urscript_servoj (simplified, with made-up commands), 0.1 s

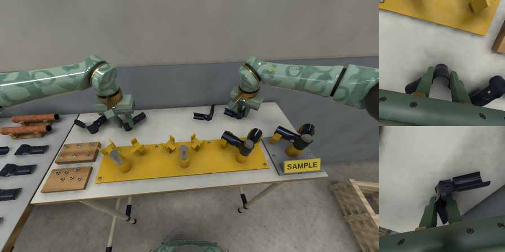R joints 100 30 -105 77 -128 92 -122, 612 -228 16, 15 -17 -97, 59 81 -5, 18. L joints 99 45 -98 95 -121 97 -154, 532 245 35, 1 0 -100, -9 100 0, 32. Torso joints 272. Base. Head 0 50. Camera 171 0 452, 64 0 -77, 0 -100 0
right: servoj([1.7446, 0.5305, -1.8312, 1.3499, -2.2268, 1.6015, -2.1230])
right: rq_move(213)
left: servoj([1.7280, 0.7897, -1.7164, 1.6567, -2.1200, 1.6880, -2.6896])
left: rq_move(181)
set_torso([0.272])
set_base([0.000, 0.000, 0.0000])
set_head([0.0012, 0.8716])

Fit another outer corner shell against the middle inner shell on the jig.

right: servoj([1.7457, 0.5325, -1.8315, 1.3540, -2.2273, 1.6024, -2.1213])
right: rq_move(222)
left: servoj([1.7287, 0.7912, -1.7165, 1.6596, -2.1201, 1.6886, -2.6884])
left: rq_move(193)
set_base([0.000, 0.000, 0.0004])
